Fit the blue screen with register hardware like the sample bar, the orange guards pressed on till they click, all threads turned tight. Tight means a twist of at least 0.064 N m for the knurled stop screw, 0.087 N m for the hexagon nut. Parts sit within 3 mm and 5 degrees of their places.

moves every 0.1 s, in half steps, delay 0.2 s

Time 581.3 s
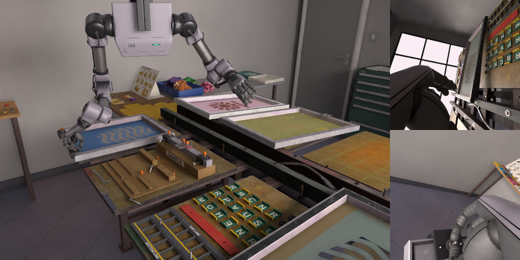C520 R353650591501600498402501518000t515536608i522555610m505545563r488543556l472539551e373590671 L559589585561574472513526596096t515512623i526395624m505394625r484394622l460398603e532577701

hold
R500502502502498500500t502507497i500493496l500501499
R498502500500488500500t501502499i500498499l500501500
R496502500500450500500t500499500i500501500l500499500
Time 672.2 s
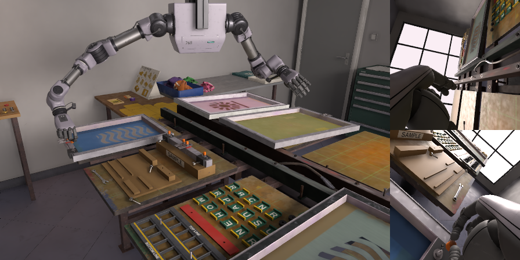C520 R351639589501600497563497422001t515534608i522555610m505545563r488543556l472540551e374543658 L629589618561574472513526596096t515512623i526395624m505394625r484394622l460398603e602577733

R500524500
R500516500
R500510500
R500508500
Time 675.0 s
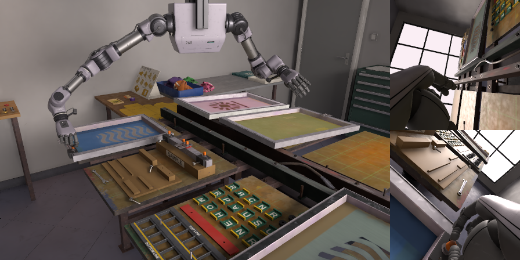C520 R351646589500600497563498422002t515534609i522555610m505545563r488543556l472540551e378552655 L629589618561574472513526596096t515512623i526395624m505394625r484394622l460398603e602577733

Rt499499500i500502500
Rt500496500i501505500m500499504r500499504l500499503
Ri500506500m500498507r500498506l500499504
Rt500498500m500499508r500497507l500499505
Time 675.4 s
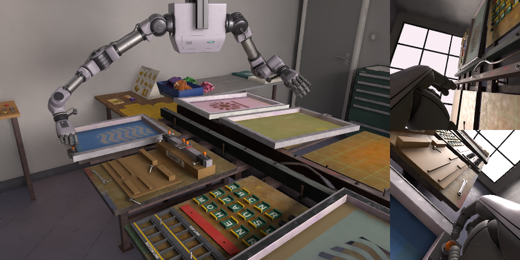C520 R351646589500600497563498422003t515533608i522557610m505545563r488543556l472540551e378552655 L629589618561574472513526596096t515512623i526395624m505394625r484394622l460398603e602577733

Rm500500507r500499506l500499505
Rt500501500m500500505r500500504l500499504
Rr500500503l500499503
R496492504l500499502
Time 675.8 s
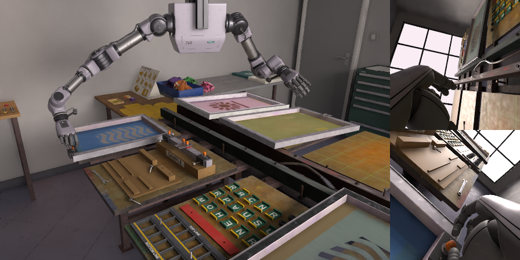C520 R351646589500600497563498422008t515530608i522562610m505544572r489540564l473539557e378552655 L629589618561574472513526596096t515512623i526395624m505394625r484394622l460398603e602577733

R491486505
R483490510504500500500
R481498514506500501500
R487502513
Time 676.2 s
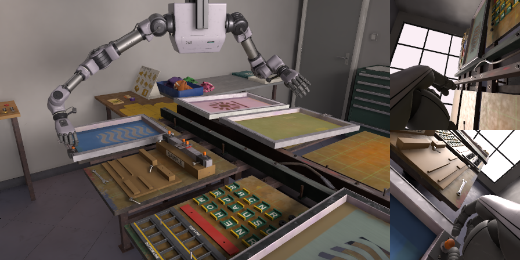C520 R350645590500600497563498422007t515531608i522562610m505543574r489540566l473537559e377550655 L629589618561574472513526596096t515512623i526395624m505394625r484394622l460398603e602577733

hold
hold
hold
R500504498
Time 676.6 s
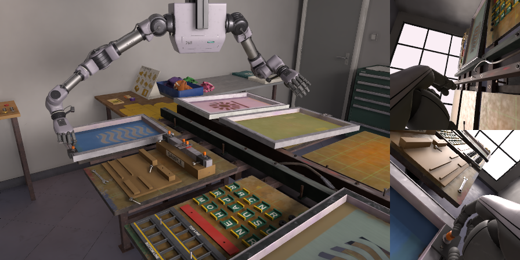C520 R347645592500600500563500422007t515531608i522562610m505543574r489540566l473537559e378551654 L629589618561574472513526596096t515512623i526395624m505394625r484394622l460398603e602577733

R500506498
R502508500
R502506502
R502508502
R504510502
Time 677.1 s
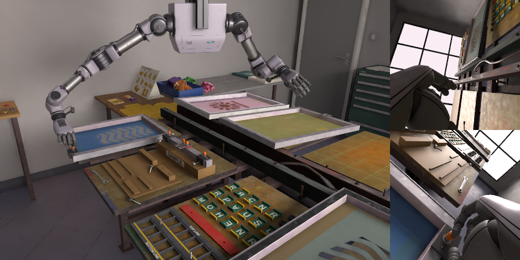C520 R348646592500600500563500422007t515531608i522562609m505543574r489540566l473537559e379552653 L629589618561574472513526596096t515512623i526395624m505394625r484394622l460398603e602577733

R506512505
R506514505
R505516507
R505518509i500502503
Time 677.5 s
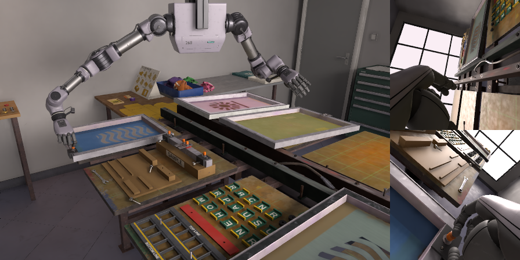C520 R348646592500600500563500422006t515531608i522561608m505543574r489540566l473537559e379552653 L629589617561574472513526596096t515512623i526395624m505394625r484394622l460398603e602577733

R505518511i500504505
R505520511
R507522513i500505506
R507524513i500505507
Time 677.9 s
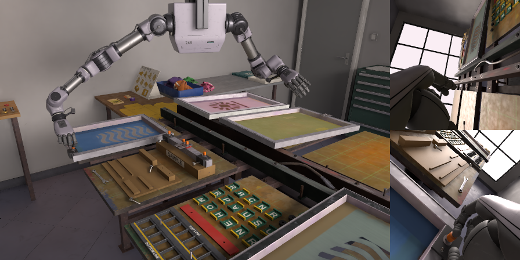C520 R348647591500600499563499422005t515531608i522560606m505543574r489540566l473537559e379553653 L629589617561574472513526596096t515512623i526395624m505394625r484394622l460398603e602577733

R507526515i500507508
R509528515
Ri500509509
Ri500510510
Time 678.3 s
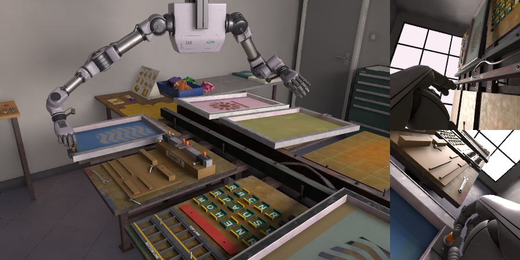C520 R348647591501600499563499422005t515531608i522559606m505543574r489540566l473537559e380553653 L629589617561574472513526596096t515512623i526395624m505394625r484394622l460398603e602577733

Ri501511510
Ri501512511
hold
R505520514i501513510
R503514512i501513510
R501510508i501513509
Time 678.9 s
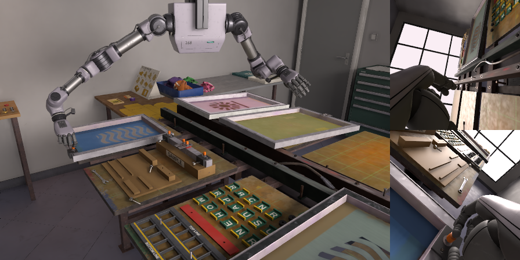C520 R348647591501600499563498422005t515531608i522559607m505543574r489540566l473537559e380553653 L629589617561574472513526596096t515512623i526395624m505394625r484394622l460398603e602577733

R502506504i501512508
R502504502
R500500502
R502498500
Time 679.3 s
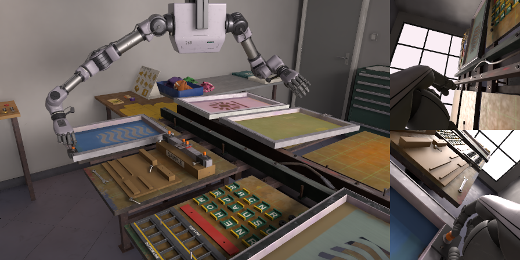C520 R347646592500600500563500422007t515531608i522563611m505543574r489540566l473537559e379552653 L629589618561574472513526596096t515512623i526395624m505394625r484394622l460398603e602577733

R502496498i501509504
Ri500506502
Ri500502500
Ri499494496
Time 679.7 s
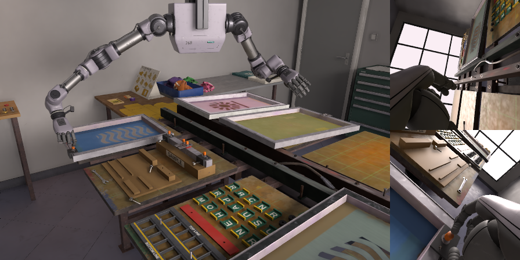C520 R347644592500600500563500422011t515531608i523570615m505543574r489540566l473537559e378550654 L629589618561574472513526596096t515512623i526395624m505394625r484394622l460398603e603577733

Ri499492494
Ri499493495
R500500502
R500492502
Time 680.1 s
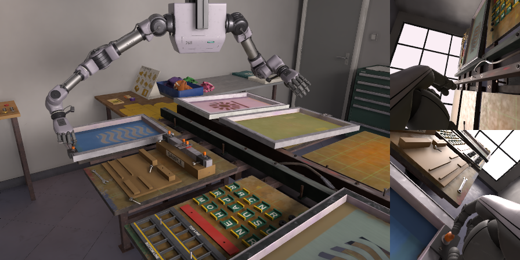C520 R348645592500600500563500422008t515531608i522565611m505543574r489540566l473537559e378550654 L629589618561574472513526596096t515512623i526395624m505394625r484394622l460398603e603577733

R500478500i500499500
R498470500
R498468500
R502478500
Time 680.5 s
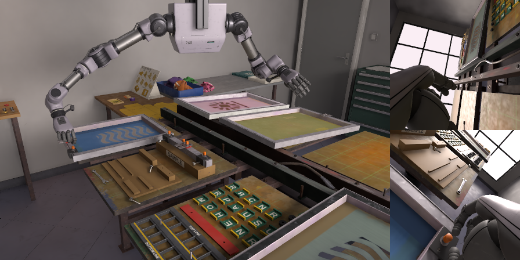C520 R347642592500600500563500422007t515531608i522562610m505543574r489540566l473537559e376548656 L629589618561574472513526596096t515512623i526395624m505394625r484394622l460398603e603577733

R502490500
hold
hold
hold
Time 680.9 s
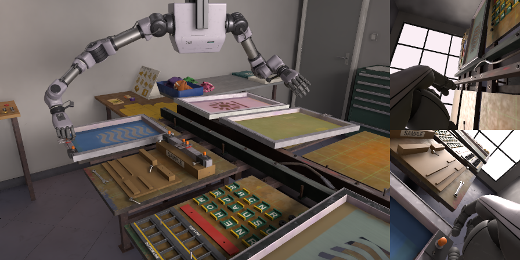C520 R347638592500600500563500422007t515531608i522562610m505543574r489540566l473537559e373542657 L629589618561574472513526596096t515512623i526395624m505394625r484394622l460398603e602577733

hold
R500500502
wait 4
Rt500497504i500505506
Rt499486513i501517515
Rt500470516i503533516
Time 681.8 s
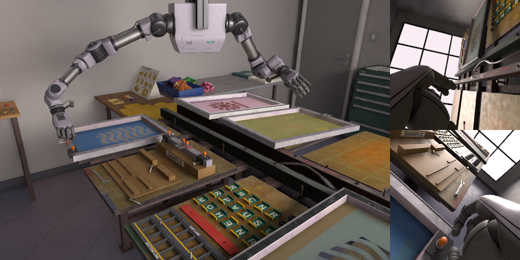C520 R347638592500600500563500422007t515531608i522562610m505543574r489540566l473537559e373542657 L629589618561574472513526596096t515512623i526395624m505394625r484394622l460398603e602577733

Rt500462510i503533508
Ri502525500
hold
Rt500494499
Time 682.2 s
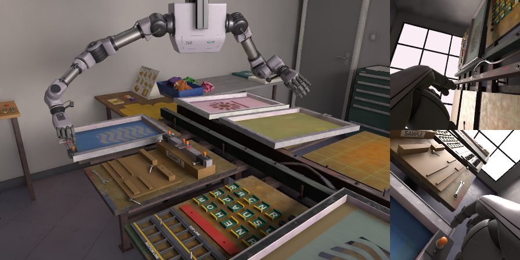C520 R347638592500600500563500422050t515504625i525593627m505543574r489540566l473537559e373542657 L629589618561574472513526596096t515512623i526395624m505394625r484394622l460398603e602577733

hold
hold
R521500492510504497500t500502501i499495501
R544500482521506492500t500505501i499492501
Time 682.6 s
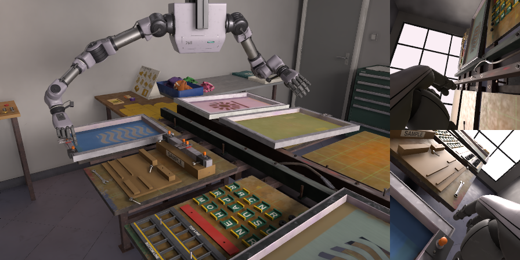C520 R347638592500600500563500422071t515488623i526605625m505543574r489540566l473537559e373542657 L629589618561574472513526596096t515512623i526395624m505394625r484394622l460398603e602577733

R569502468533510489500t500508501i499489501
R588502462541516490500t500510501i499490500
R602500455547522496500t500511500i499490500
R606500455546528504500t500511500i499489500
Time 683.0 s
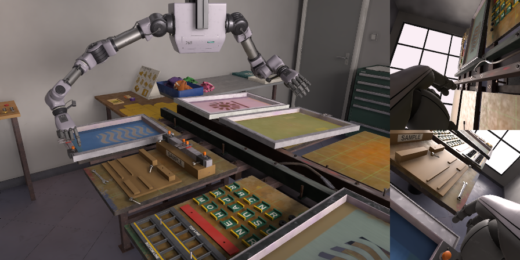C520 R355638590505599513560508420062t515493624i525596626m505543574r489540566l473537559e374545656 L629589618561574472513526596096t515512623i526395624m505394625r484394622l460398603e602577733

R604502455539534514500t500511500i499489500
R608502458534542523500t500511500i499489500
R606502459526554526500t500511500i499489500
R604500461515564530500t500510500i499489500
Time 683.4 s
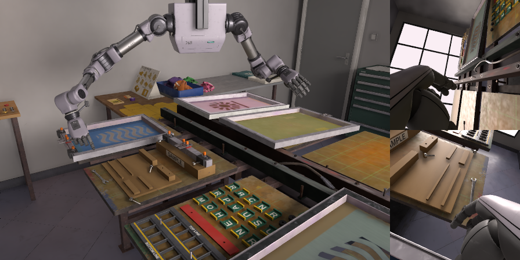C520 R377638582509591541544534417042t515506624i524583626m505543574r489540566l473537559e382556653 L629589618562574472513526596096t515512623i526395624m505394625r484394622l460398603e602578733

R596500465506570527500t500509500i499495500
R591498466500574524500t500508500i499495500
R583500471496576520500t500501500i499494499
R579498473494578518500t501515496i498480494m500500498r500501498l500500498
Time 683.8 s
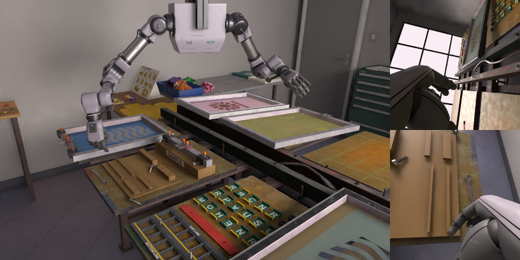C520 R399638574512587548499549413023t515518624i523571626m505543574r489540566l473537559e395572653 L629589618562574472513526596096t515512623i526395624m505394625r484394622l460398603e602578733

R576500477493580515500t500501500i500500499m500500501r500501500l500500501
R574500477491580513500t500504499i500499500m500500501l500500501
R570500480491578513500t500496502i501511503r500499501l500500501
R570500480491578515500
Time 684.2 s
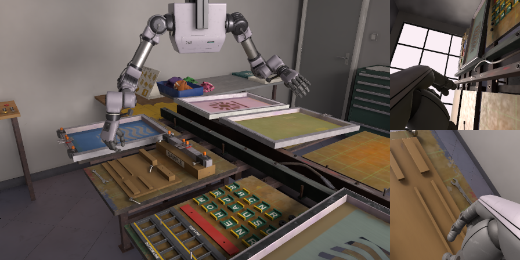C520 R416638568524590535448543426006t515529623i521557622m505543573r489541565l473537558e413584652 L629589618562574472513526596096t515512623i526395624m505394625r484394622l460398603e602577733

R570500480491578515500
R568500480492576517500
R570500478496574526500
R574500477499570534500
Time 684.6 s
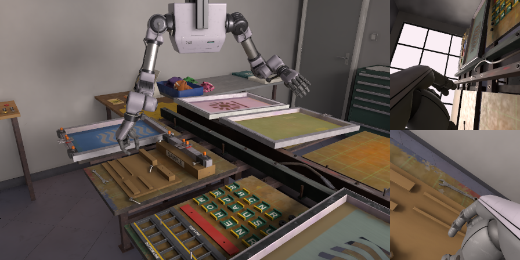C520 R431638563529595513412532464016t515525625i522568625m505543574r489540566l473537560e436591648 L629589618562574472513526596096t515512623i526395624m505394625r484394622l460398603e602578733

R574500477501564536500
R564504480503554534500
R539514486502534524500
R519524492501516512500
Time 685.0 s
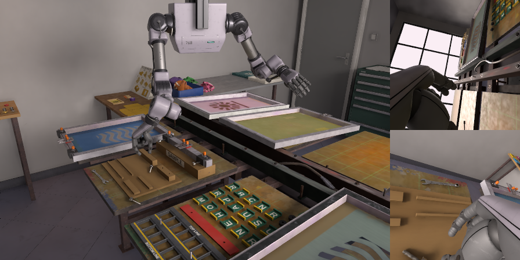C520 R445638558512599500401512511016t515525625i522568625m505543574r489540566l473537560e460588637 L629589618562573472513526596096t515512623i526395624m505394625r484394622l460398603e602578733

R504522500
hold
hold
hold
